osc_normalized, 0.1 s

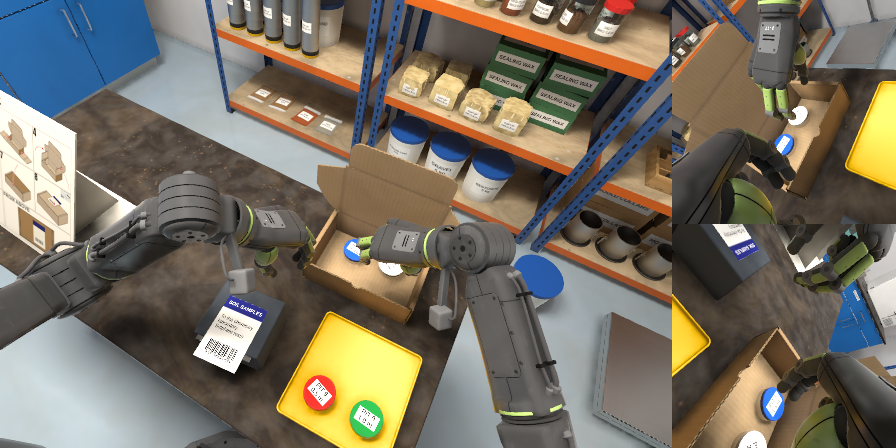R 550 -106 118, 32 2 -95, -8 100 -1, 63, tips 15 8 124, 24 86 125, 6 86 125, -10 40 65, -22 39 59. L 436 42 164, 0 0 -100, -83 56 0, 32, tips 15 -24 125, 24 -70 125, 7 -71 125, -10 -40 67, -21 -40 60. Base. Camera 182 -128 702, 55 20 -81, 43 -90 7

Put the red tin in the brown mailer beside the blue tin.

[-0.169, 0.009, 0.002, -0.022, 0.046, 0.154, -0.33, 0.000, 0.000, 0.000, 0.000, 0.000, 0.000, 0.000, 0.000, 0.000, 0.000, 0.000, 0.000, 0.000, 0.000, 0.000, 0.000, 0.000, 0.000, 0.000, 0.000, 0.000, 0.34, 0.000, 0.000, 0.000, 0.000, 0.000, 0.000, 0.000, 0.000, 0.000, 0.000, 0.000, 0.000, 0.000, 0.000, 0.000, 0.000, 0.000, 0.000]
